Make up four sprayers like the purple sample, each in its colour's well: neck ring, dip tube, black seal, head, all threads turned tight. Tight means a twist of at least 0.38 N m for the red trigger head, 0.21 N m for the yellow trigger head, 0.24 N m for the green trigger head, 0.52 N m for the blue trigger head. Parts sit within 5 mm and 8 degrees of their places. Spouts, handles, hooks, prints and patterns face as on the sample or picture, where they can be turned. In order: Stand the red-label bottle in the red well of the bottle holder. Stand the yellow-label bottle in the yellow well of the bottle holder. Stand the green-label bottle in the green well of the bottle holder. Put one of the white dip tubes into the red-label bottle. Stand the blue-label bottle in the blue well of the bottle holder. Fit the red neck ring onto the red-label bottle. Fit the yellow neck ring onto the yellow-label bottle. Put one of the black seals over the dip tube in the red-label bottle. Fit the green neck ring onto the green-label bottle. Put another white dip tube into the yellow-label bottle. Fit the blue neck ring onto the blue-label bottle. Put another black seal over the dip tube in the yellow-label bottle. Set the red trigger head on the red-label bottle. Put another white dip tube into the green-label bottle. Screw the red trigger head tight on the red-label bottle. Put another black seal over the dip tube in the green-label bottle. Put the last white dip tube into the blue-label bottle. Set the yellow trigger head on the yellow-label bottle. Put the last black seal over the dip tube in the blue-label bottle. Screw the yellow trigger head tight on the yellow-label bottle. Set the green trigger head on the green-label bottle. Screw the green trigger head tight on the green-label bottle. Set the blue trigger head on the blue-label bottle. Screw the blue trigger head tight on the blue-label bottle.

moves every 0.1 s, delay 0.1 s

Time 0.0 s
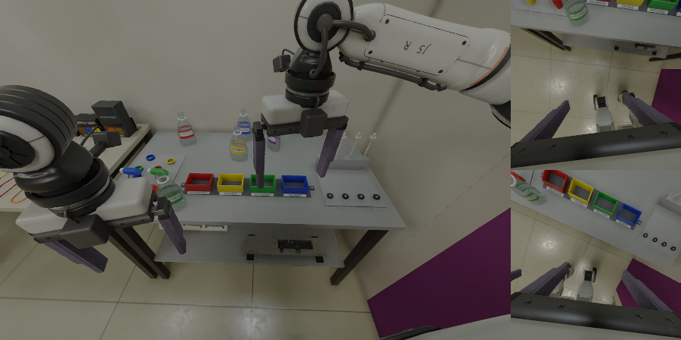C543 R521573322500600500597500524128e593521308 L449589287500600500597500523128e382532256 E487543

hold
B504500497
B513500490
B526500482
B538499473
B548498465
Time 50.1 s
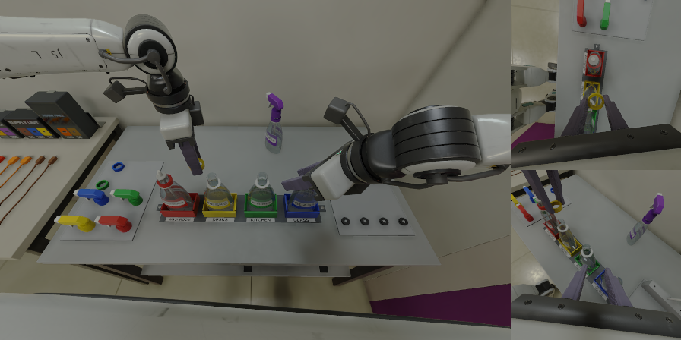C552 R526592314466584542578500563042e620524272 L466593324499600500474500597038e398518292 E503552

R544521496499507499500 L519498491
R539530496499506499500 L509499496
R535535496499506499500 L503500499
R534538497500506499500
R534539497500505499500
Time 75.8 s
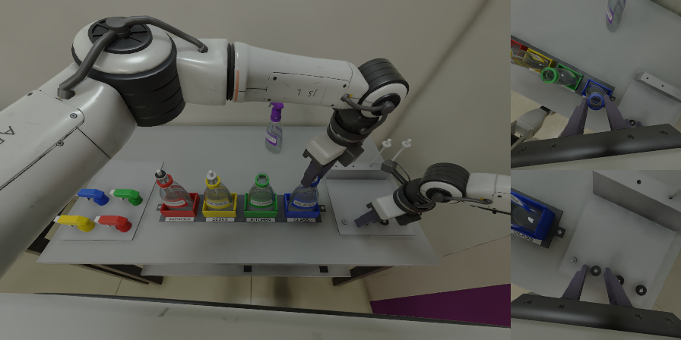C552 R587640308496599513596500526033e634536251 L538602321492599511582500557038e470525301 E503552

L500503500500500500518
hold
hold
hold
hold
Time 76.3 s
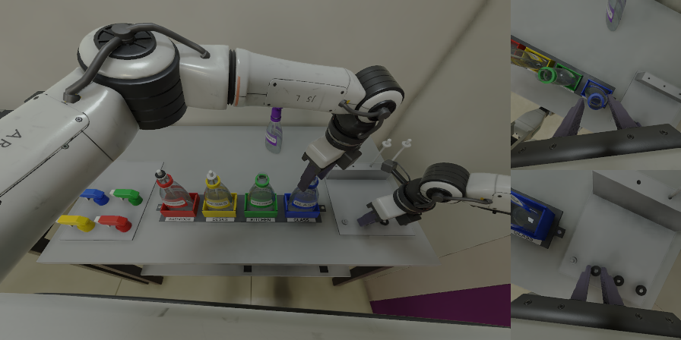C552 R587640309496599513596500526023e634536251 L538604321492599511582500557056e470526301 E503552

hold
R500493500 L500493500
R498485500 L499484500500499500500
R491473501 L493474499500498500500
R482464502 L485469498500497500500
R471463503500499499500 L470476496500495500500
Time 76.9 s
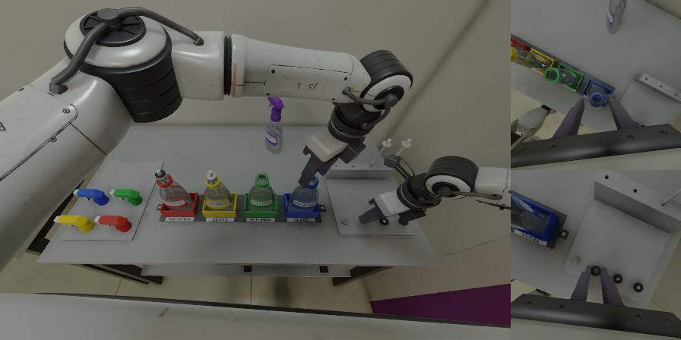C552 R585634309496599514596500526023e634535250 L537597321492599511581500559056e468522301 E503552

R464465504500498499500 L456489495499492499494
R461466504500498500500e488483525 L449496495498490499500
R461466504499498501500 L447497494498489499500
R462466505499498501500 L447497493498489500500
R461467504500498500500 L447498493498489500500
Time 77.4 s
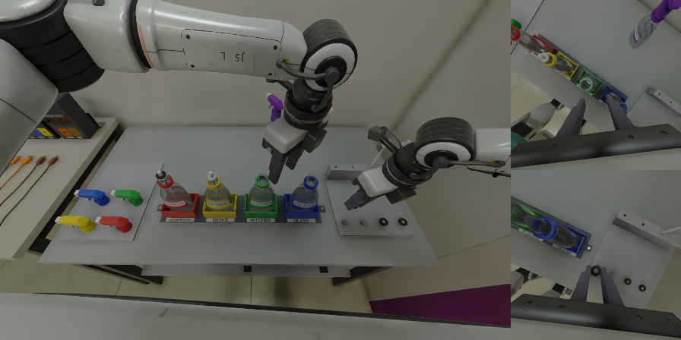C552 R567614311496599514596500529023e629528260 L514591318493599509571499570050e445516305 E503552

R461467504500498500500 L447498493498489499500
R461468504e475479525 L446498493499490499500
R458472505500498500500e471479526 L447497494499490500500e450497484
R455478506500498500500e467484528 L447497494498489500500e451497480
R452485506500498501500e464488528 L448498494498489499500
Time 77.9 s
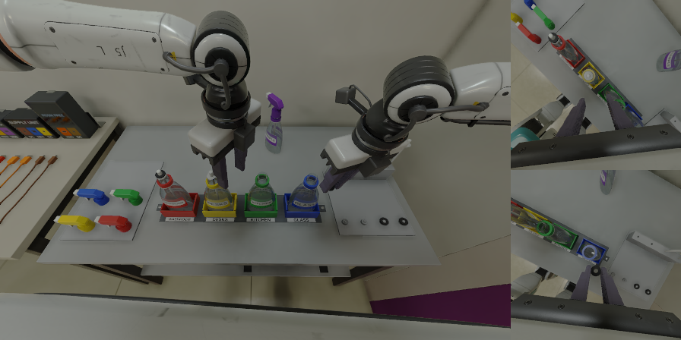C552 R544596313496599513595499532023e615516275 L485588314493600506556499583050e415514300 E503552

R450491506500498501500e460491527 L447499493499490499500
R449494506500498500500e457493526 L447500493499490500500
R449494506500497500500e455495523 L448501494499489500500
R449493506e457495518 L448503494499489499500
R450494506501498501500e455497515 L448504494499490499500
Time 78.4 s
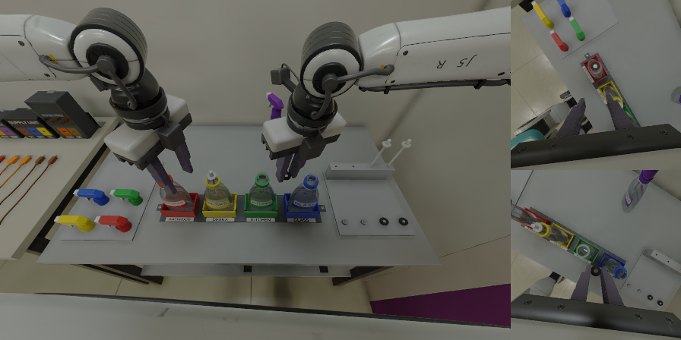C552 R517590316496599513593499536023e592511290 L455588311495600503538499593050e388517284 E503552

R449493506501497501500e454498512 L450509494499490500500
R449493506 L452517494499491500500
R450494506500498501500 L456526495499492499500
R452494506500498501500 L459532495500492499500
R459495505501498501500 L461534496500492500500
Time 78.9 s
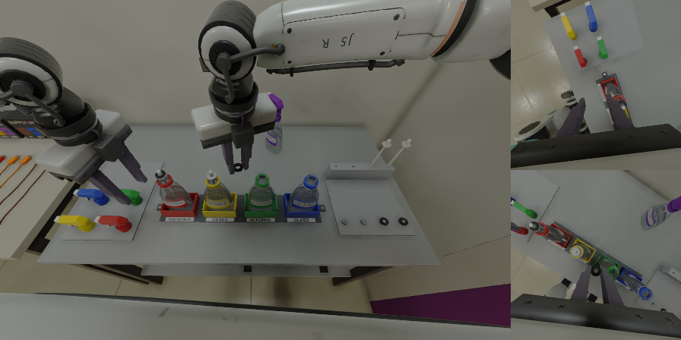C552 R488587320495599512592500540023e565511297 L429596307498600500520500598050e370527261 E503552

R468496504501498500500 L462535496500492500500
R481497503 L463535496500492499500
R491499501 L464534496500493499500
L469528497500494500500
R500500500 L476522497501495500500
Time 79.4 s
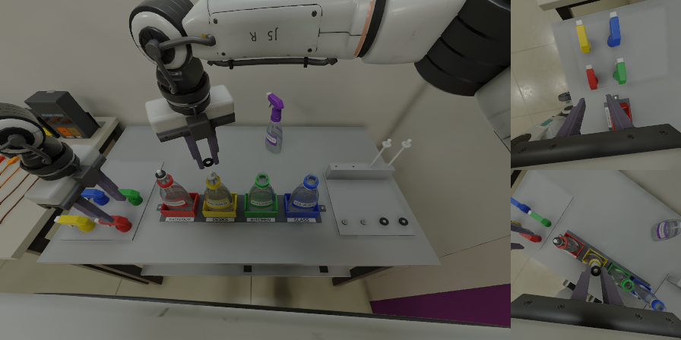C552 R473585321495599513591499542023e550512296 L407615305500600500505500600050e365535245 E503552

L485514498501497500500
L493507499
hold
L499500500
hold
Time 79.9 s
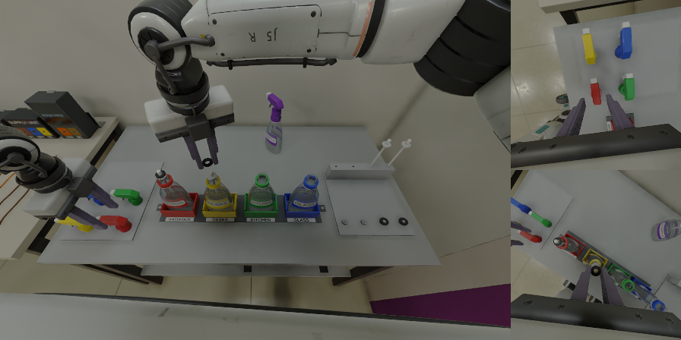C552 R473585321495599513591499542023e550512296 L400622304500600500500500600050e364536240 E503552

hold
hold
R500506500 L502506501500499500500
R500512500 L503513502
R500516500 L502516502500499500500
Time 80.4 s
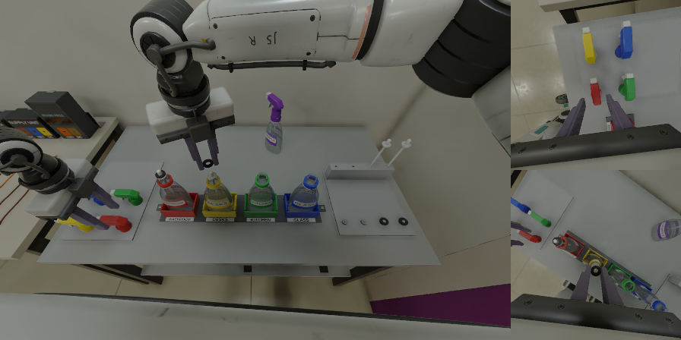C552 R473586321495599513591499542023e550513297 L400624304500600500500500600050e364536241 E503552

R500516500 L501516501
R500515499 L500514500
R500514500 L499511500
R500512500 L500507500
R500509500 L501504500500500500460
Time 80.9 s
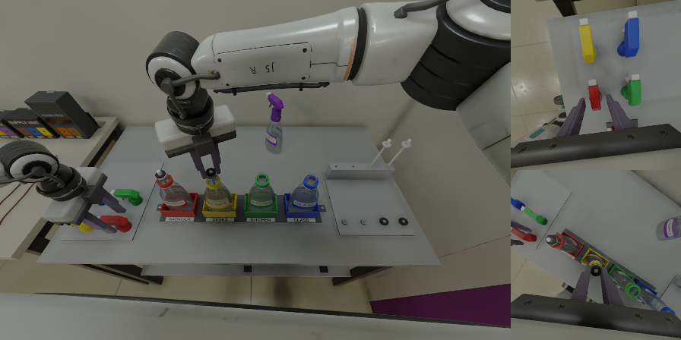C552 R473595321495599513591499542023e550517297 L400632304500600500499500600050e365537244 E503552

R500506500 L500502500500500500460
R500503500500500501519 L500500500500500500460
L500500500500500500462
R500500500500500500500
hold
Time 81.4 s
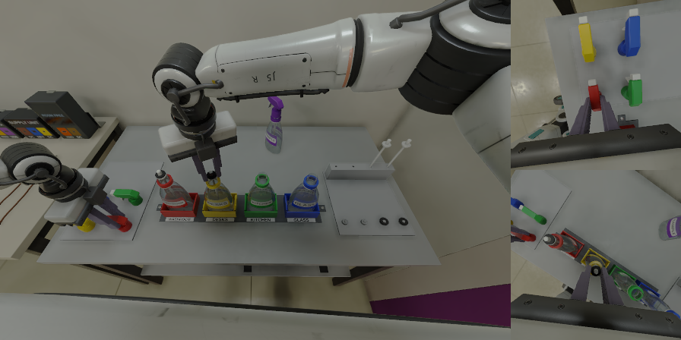C552 R473597321494599513591500542025e550518298 L401632305500600500499500600021e365537245 E503552

hold
hold
R500499501 L500498500
R500493500 L500492500
R502485500 L501484500
R510478503500501500500 L505470502500499500500
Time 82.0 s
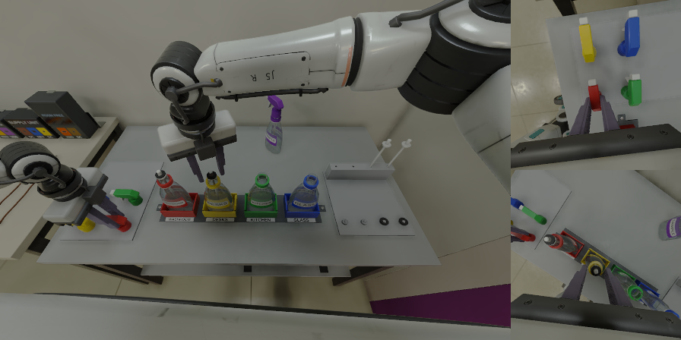C552 R473596321494599513591500542042e550518298 L400631305500600500499500600021e365537244 E503552

R520477505500502500500e518485498 L511459505500498500500
R535486509501504500500e533487498 L521456509499496500500
R547497512501506501488e542494499 L529459513499495500500e505489525
R552502514501506501500e547497497 L533460515500494500500
R552502514501506500500 L533460515500494500500
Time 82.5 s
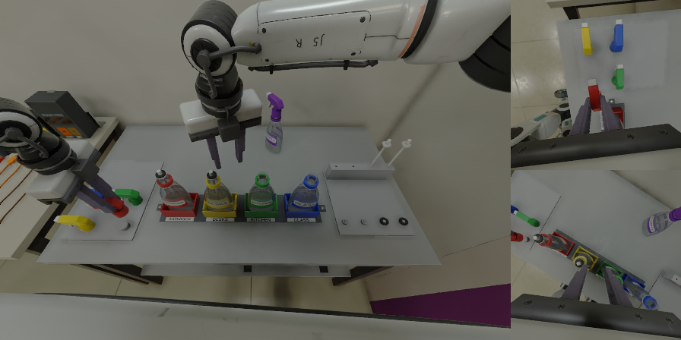C552 R488587325494599515593500537042e564512297 L409610308500600500494500600021e366533248 E503552

R551502513502506500500 L533461515500494500500
R552502513502506500500 L533461515500494500500
R552502513501506500500 L533461515500494500500
R552502514501506500500 L532463515500494500500
R552502514501506500500 L527469512500495499500
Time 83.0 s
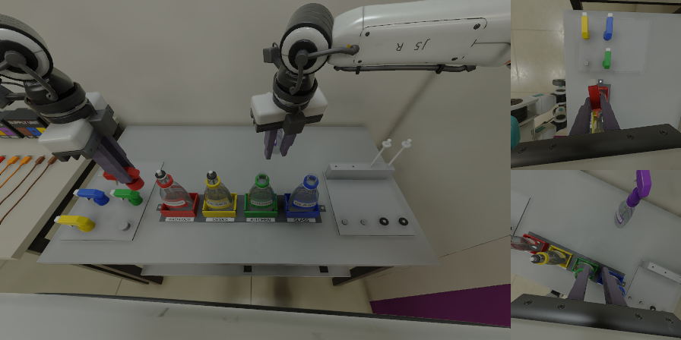C552 R517589333495598518597500526030e589512292 L427588317499600500482500598021e373524265 E503552

R552502514501507499500e533502482 L521475509500497499500
R551502513502506499500e530502481 L513485506500498500500
R551502513502506500500e529504480 L506493503e505492505
R552502514502506500500 L502498501
R552501514502506500500
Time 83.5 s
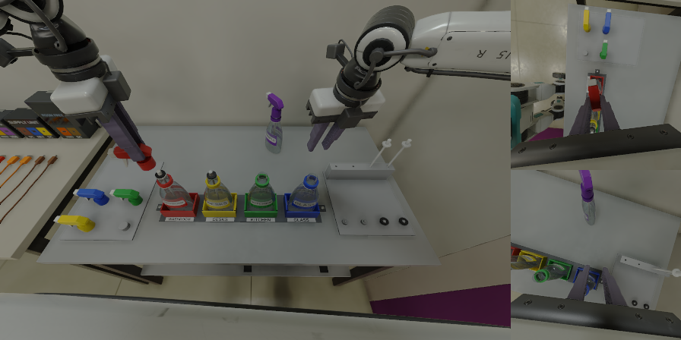C552 R546590340496598522599500514030e608515281 L437577321500600500476500597021e380517274 E503552

R552502513501507500500
R552502514501507499500
R552502514502506499500
R552502513502506499500
R551502513502506500500e511502486
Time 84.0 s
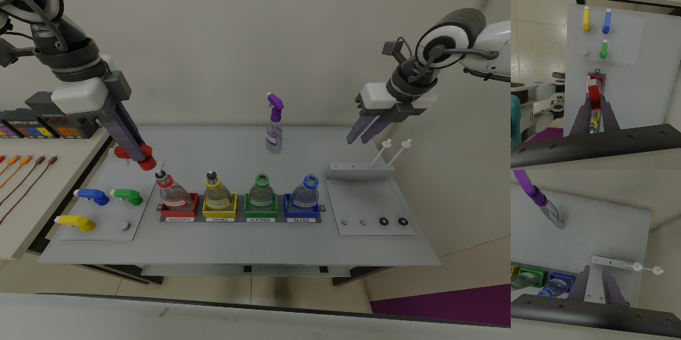C552 R575591348499597525600500503030e620520271 L437577321500600500476500597021e380517274 E503552

R549502513502506500500e509502488
R542501511502505499500
R533501508501504499500
R520501506
R510500503
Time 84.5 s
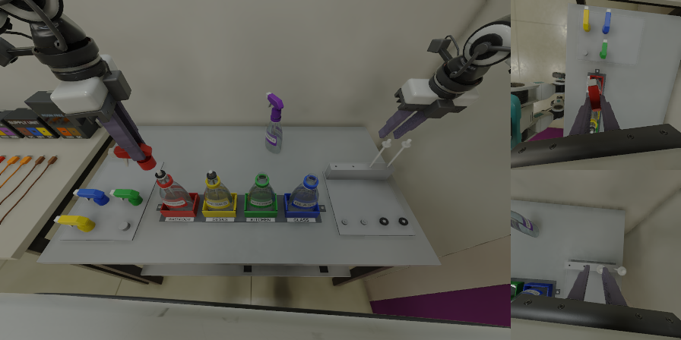C552 R599592354502596527600500493030e625522265 L437577321500600500476500597021e380517274 E503552

hold
R501500500500501500500
hold
hold
hold
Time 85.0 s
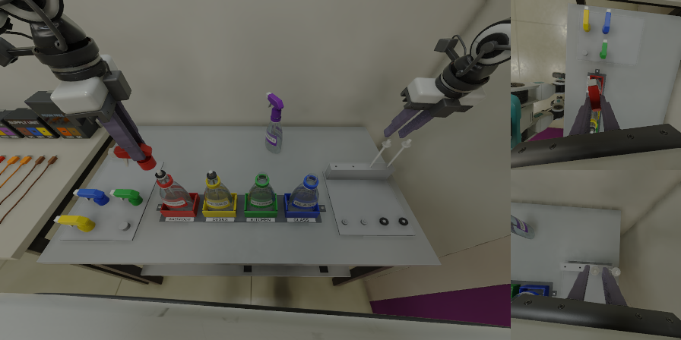C552 R602592355502596527600500491030e625522265 L437577321500600500476500597021e380517274 E503552

hold
R499506499 L503506501
R499512498 L507513501
R500515499 L507518501500501500500
R500513500 L506518500
R500509500 L504517500500501499500
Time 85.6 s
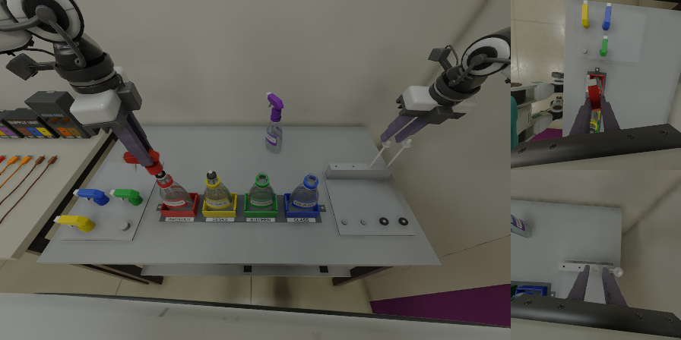C552 R602597354502596527600500491030e625524265 L440583322499600500477500597021e380519276 E503552

R500505500501500500477 L501516500
R500503500 L500513500
L500510500
L500506500
L500503500
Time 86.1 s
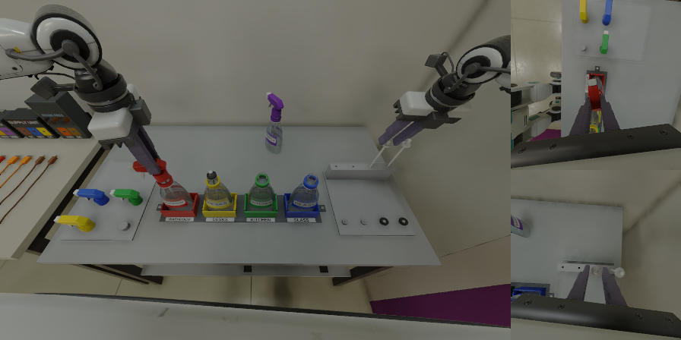C552 R602599354502596528600500491020e626525265 L441590322500600500478500597021e380522277 E503552

hold
hold
R500500500500500500497
hold
hold
R499493500 L499502500500511500500
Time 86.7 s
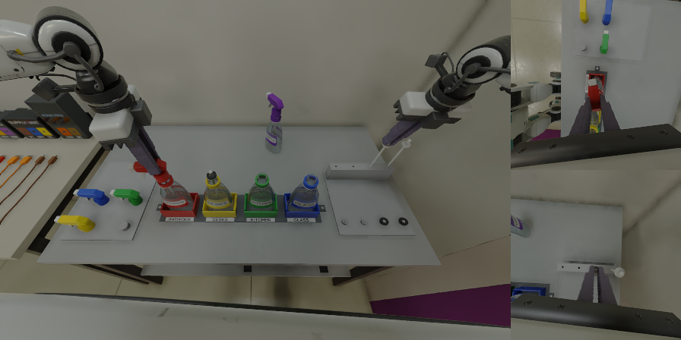C552 R602599354502596528600500491008e626525265 L441590322500600500478500597021e380522277 E503552

R499484500 L499502500500524500500
R499469500 L499502501500538500500e500499500
R498458500 L500502501500549500500
R488459497499499500500 L500502500501554500500
R477467492499497500500 L500502500500554499500
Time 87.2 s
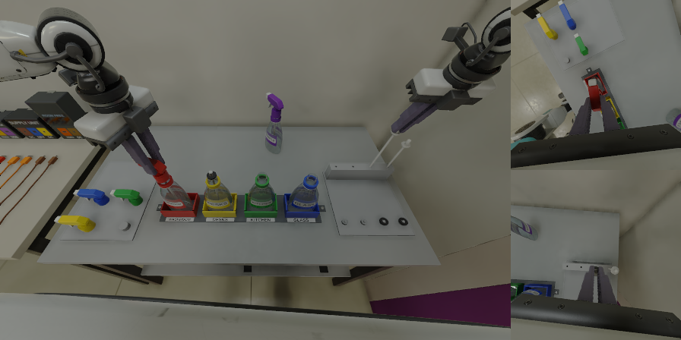C552 R601584354502596528600500491009e625521264 L440590322500600500540500592021e380522277 E503552

R465476488500496500500e495486501 L500502500499554500500e500502501
R457483486500496500500 L500502500500555500500
R454486485499495500500 L500502499500555500500
R453486485499495500500 L500502500500554500500e500501500
R453487485500495500500 L500502500499554500500
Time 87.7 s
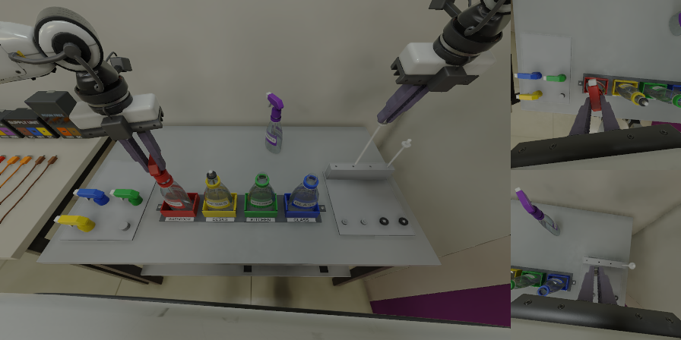C552 R579572347501596528600500500009e622514266 L441590322500600501599500513021e380524277 E503552

R453486485500495501500 L499502500499553500500
R453486484499495501500e485485511 L499502499500548500500
R453486484499495500500e482484512 L499502499500539500500
R453486484500495500500e480484512 L500502500500523500500
R453486485500495501500 L500502500
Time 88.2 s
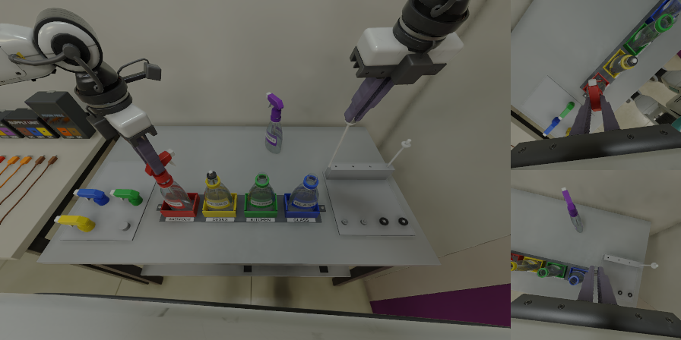C552 R553564338498596528600499509009e614506272 L440590322500600501576500434021e380525277 E503552

R453486485500495501500
R453486485500495500500
R453486485500495500500
R454486485499495501500e470484510
R454486485499495501500
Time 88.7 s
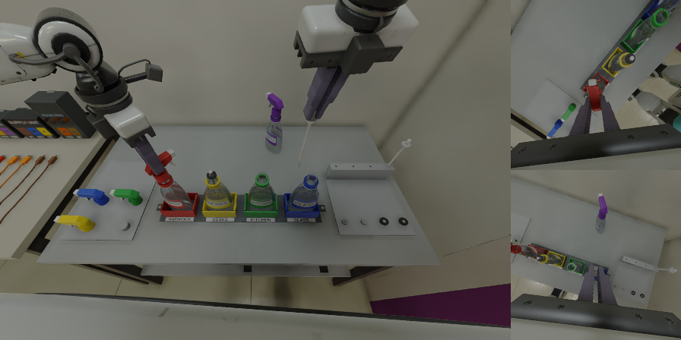C552 R527557329496596527598499518009e600498279 L441590322500600500574500432021e380525277 E503552

R456487485500495500500
R462489487500496500500
R471491491500497501500
R482494495500498501500
R491498498
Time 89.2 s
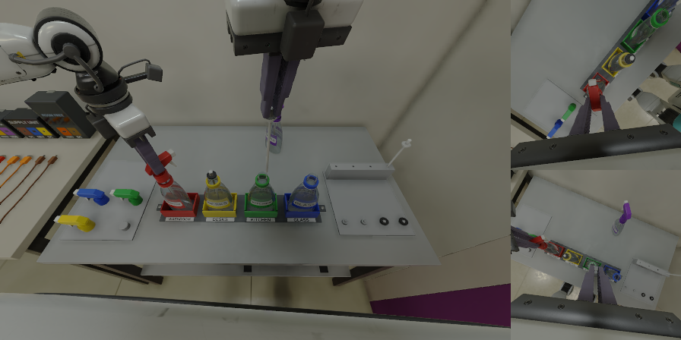C552 R507550322493596527597500525009e584492283 L441590322500600501574500432021e380525277 E503552

R497499499500499501500
hold
hold
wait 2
L500500500
hold
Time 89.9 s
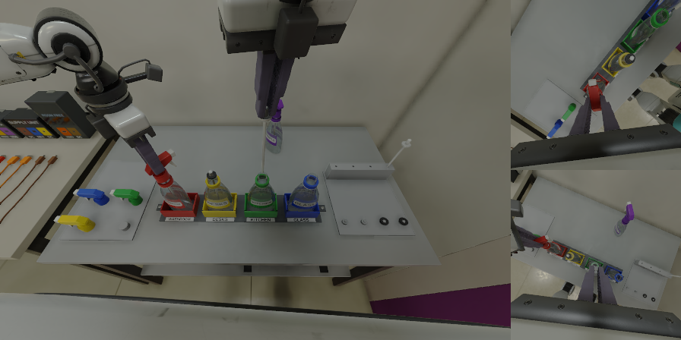C552 R506550322492596527596500526009e583491284 L441590322500600500574500432021e380525277 E503552

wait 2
R500507501 L500500500500500500519
R501515501500500499500
R501523501
R500530500
R500535500
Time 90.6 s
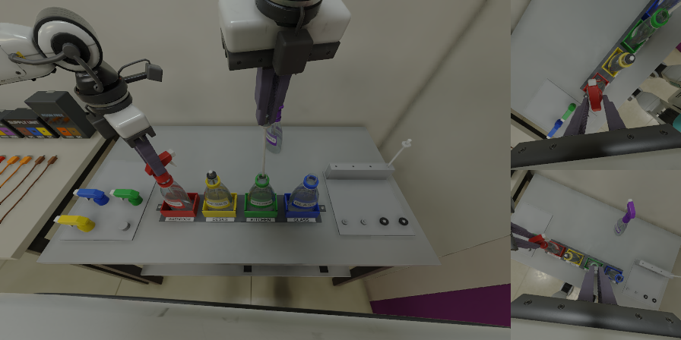C552 R506556322493596527596499526009e583494285 L441590322500600500574500432040e380525277 E503552

R501538500 L500499500500499500540
R501540500e501513507 L500491500500493500540
R500539500 L499484500500485500527
R500537500 L499484499499482500500
R500535500 L500487499499479500500
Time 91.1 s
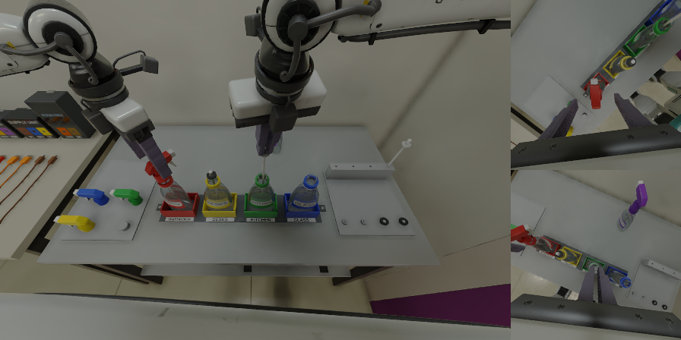C552 R506577322493596527596499526009e584501289 L440586322500600501581500441088e380523277 E503552

R500531500 L501493500500467500500
R500526499 L500498500500455500500
R500520499 L500500500500449500500e501496500
R500515500 L500500500500447500500
R500509500 L500500500500448500500
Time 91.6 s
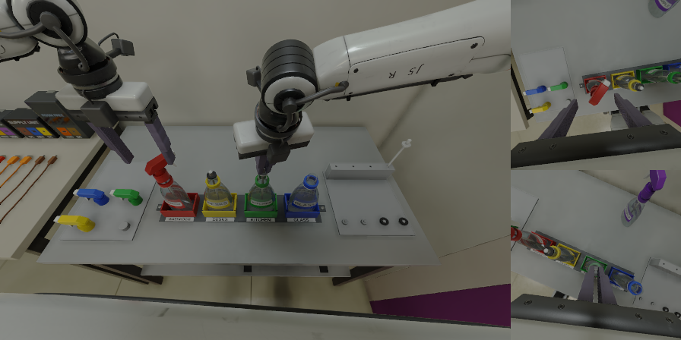C552 R506593322493596526596500526009e583509293 L440583321500600500600500507088e380522277 E503552

R500505500500500500521 L500500500500448500500e500496499
L500500500500448500500
L500500500500448500500
L500500500500447500500e500496499
L500500500500447500500
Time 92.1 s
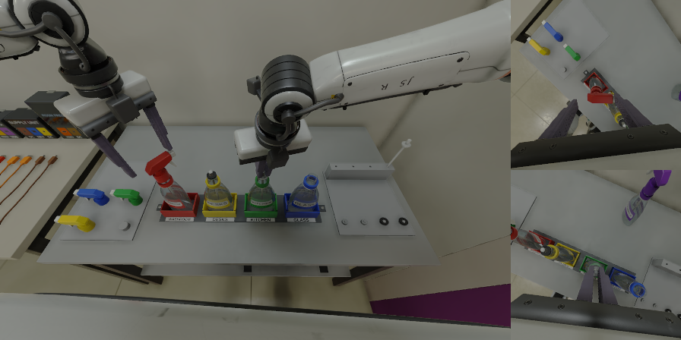C552 R506596322493596527596500526021e582510293 L440583322500600500548500588088e381520276 E503552

L500500500500448499500
L500500500500448499500e500496498
L500500500500448500500
L500500500500448500500
L500500500500447500500
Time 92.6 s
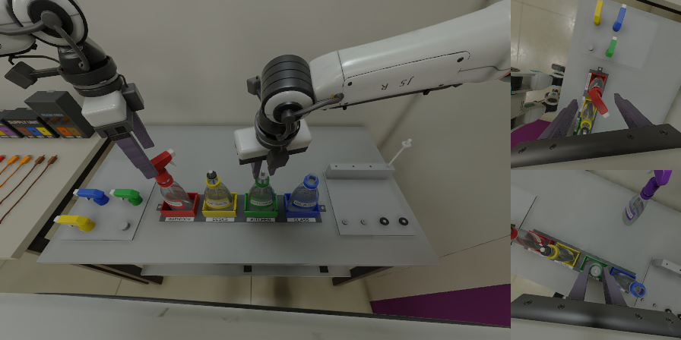C552 R506596322493596527596499526030e582510293 L440583322500600500451500587088e381518276 E503552

L500500500500447500500e501494499
L500500500500448500500
L500500500500448500500
L500501500500448500500
L500500500500447500500
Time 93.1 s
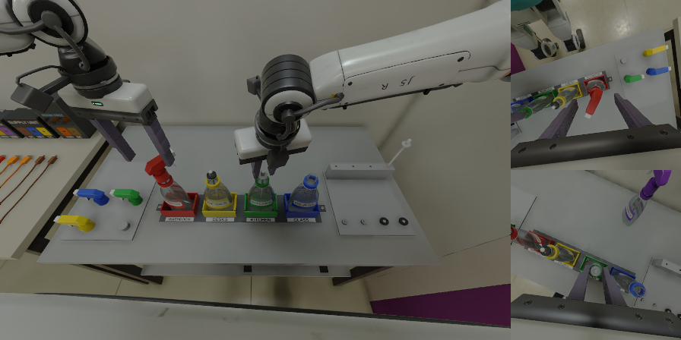C552 R506595322493596527596499526030e582510293 L440583322500600500400500506088e381516275 E503552

L500500500500447500500e501494499
L500500500500448500500
L500500500500448500500
L500500500500448500500
L500500500500448500500e502493499
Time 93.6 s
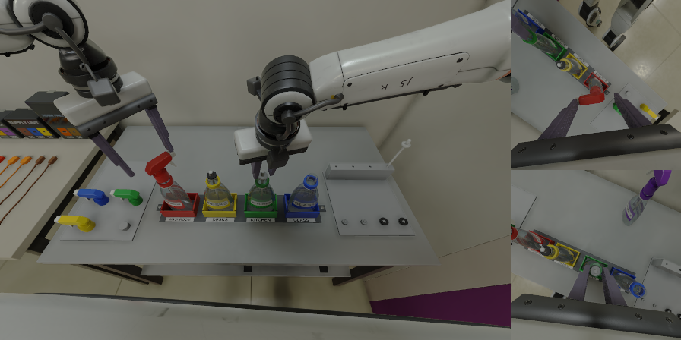C552 R506596322493596527596499526030e582510293 L440583322500600500442500419088e381514275 E503552

L500501500500450500500
L500509500500462500500
L500518499499474500460
L500518500499480500460
L500513500500484500460
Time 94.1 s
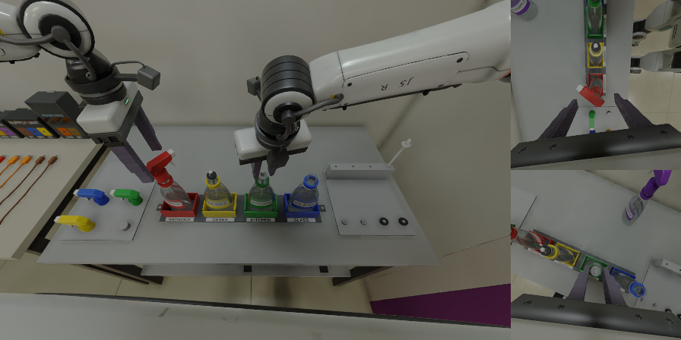C552 R506596322493596527596499526030e582510294 L440587321500600500518500402088e381514275 E503552

L500507500500490500500
L500502500500497500460
L500500500500500500460
L500500500500500500460
L500500500500500500490
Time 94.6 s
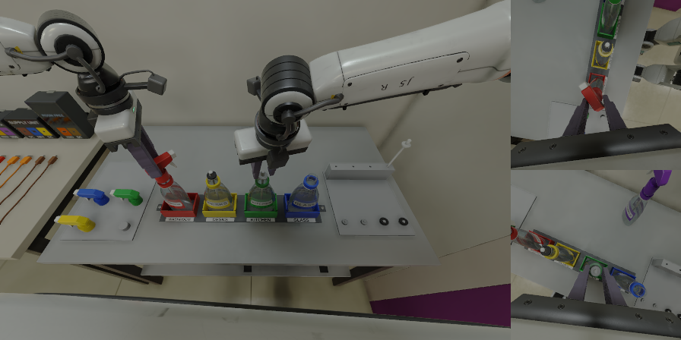C552 R506596322493596527596499526030e582510293 L440591321500600500533500406025e382515276 E503552

L500500500500500500490
L500500500500500500490
L500500500500500500490
hold
R500499500 L500500500500503500500
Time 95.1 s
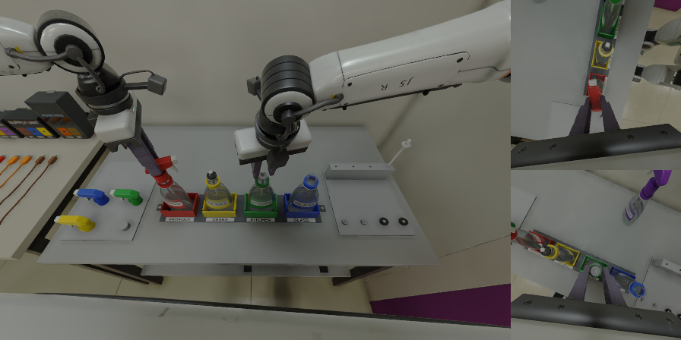C552 R506596322493596527596499526030e582510293 L440591321500600500533500406021e382515276 E503552

R500493500 L500500500500516500500
R502486500 L500500500500531500500
R511481499499501500500 L500500500500542500500e500500500
R523481497498501500500 L500500500500549500500
R538492494497502499500e533494484 L500500500500552500500
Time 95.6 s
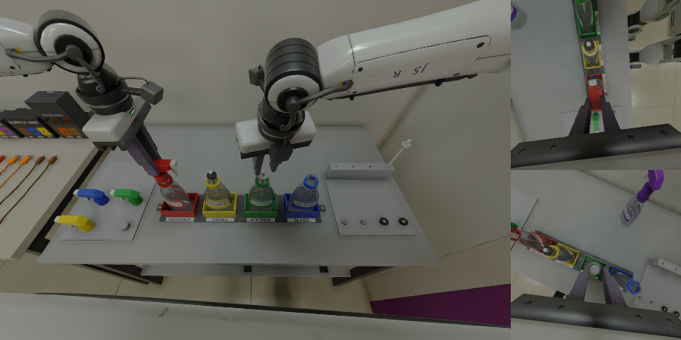C552 R508590322493596526597500526030e585508292 L441591321500600500492500400021e382515276 E503552

R549504493496503499512 L500500500500553500500
R552509493495503499500 L500500500500553500500
R553510493495503499500 L500500500500552500500e500501500
R553510492496503498500 L500500500500552500500
R553512492496503498500 L500500499500553500500
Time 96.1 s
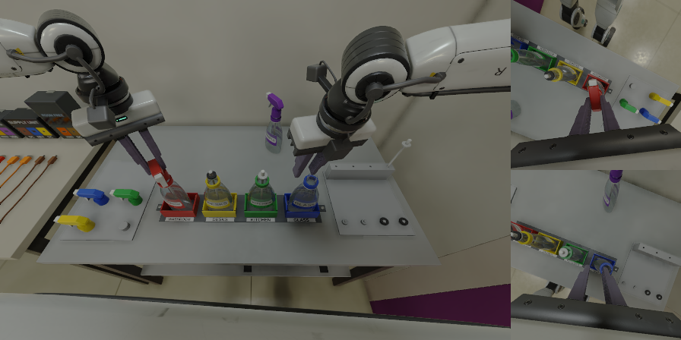C552 R534591318495598519598501521035e606510281 L440591322500600500412500453021e381517276 E503552

R550518493496502499500e531513473 L500500499500553500500
R547525493496502499500e526514475 L500500500500553500500
R544529494496503499500 L500501500499553500500
R543532494496503499500 L500501500499553500500
R543533494496502499500 L500500500500552500500e500500500
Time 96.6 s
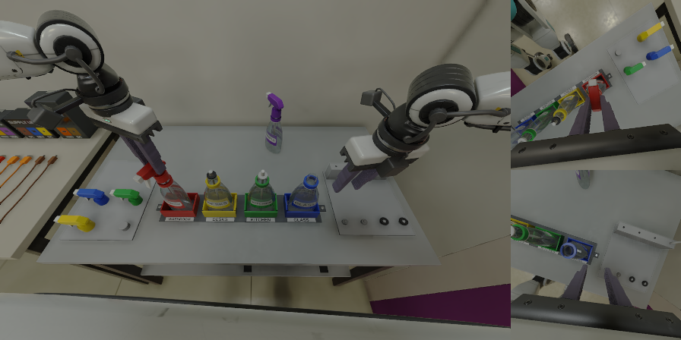C552 R561602315497599512599501517042e624518266 L440591322500600500413500550021e381519276 E503552

R543532494497502498500 L500500499500552500500
R542532495497503498500 L500500499500553500500
R542533494496503499500 L500501500499553500500
R542532494497502500500 L500500500499553500500e502500502
R541530495497502499500 L500500500500553501500
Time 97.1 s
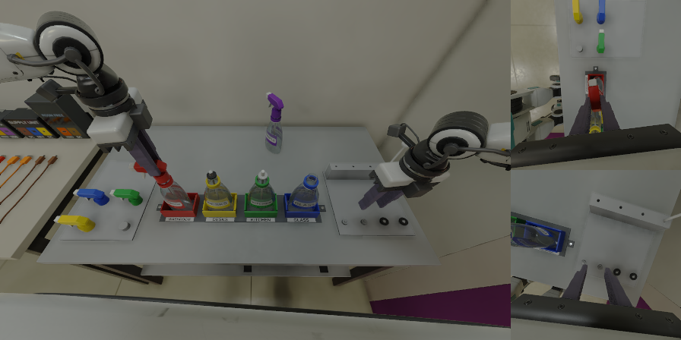C552 R585621311499600505599500512042e632528255 L440591322500600500495500600021e380521276 E503552

R535526495497502499500 L500500499500553501500
R527520496 L500501500499552500500
R516512498499501499500 L500501500499552500500
R508506499 L500500500500553500500e500500500
L500500499500553500500
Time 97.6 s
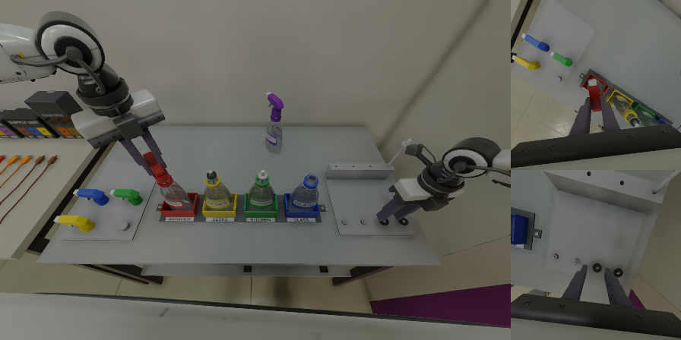C552 R601633309500600500600500509042e634533250 L440591322500600500582500558021e380522277 E503552

L500500500500553500500
L500500500500553501500
L500501500500551500500e501501501
L500500500500546500500
R500500500 L500500500500538500500
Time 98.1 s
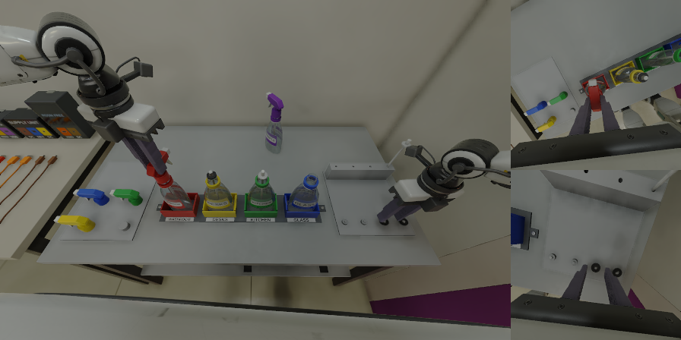C552 R602634309500600500600500509042e634533250 L441591322500600500593500462021e380523277 E503552

L500500500500522500500
hold
hold
R500506500 L500500500500500500519
R501512499
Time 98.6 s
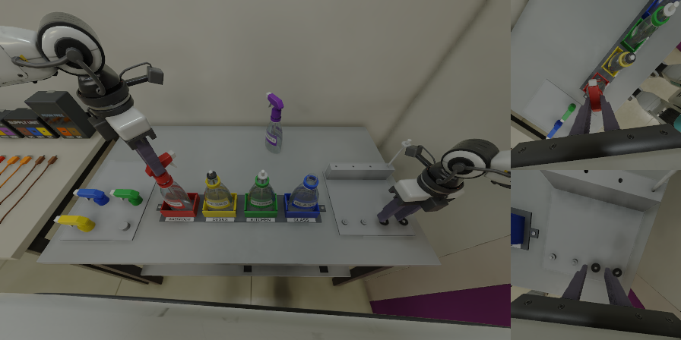C552 R602634309500600500600500509042e634533250 L441591322500600500573500432021e380524277 E503552

R501514499
R500512500
R499508500
R500505500500500500478 L500499500500499500540
L500491500500492500540
